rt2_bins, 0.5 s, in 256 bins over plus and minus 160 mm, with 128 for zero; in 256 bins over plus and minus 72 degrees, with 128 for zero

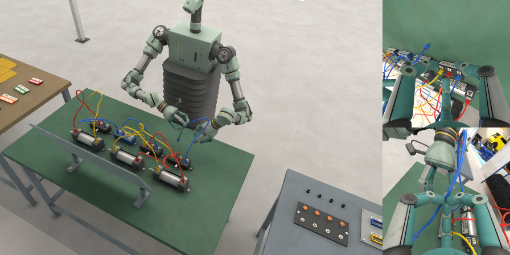R 468 189 209, 8 94 -34, 100 -9 0, 2, tips 0 -12 132, 7 5 132, -5 4 132. L 454 255 126, 21 -52 -83, -35 75 -56, 40, tips 0 28 146, 24 -14 146, -24 -14 146. Base. Camera 1389 613 1234, -64 -28 -71, -45 89 6

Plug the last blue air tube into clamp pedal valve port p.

0 128 129 114 128 128 128 255 128 128 128 128 128 128 128 128 128 109 107 124 125 124 124 184 128 128 128 128 128 128 128 128 128 128 128 128
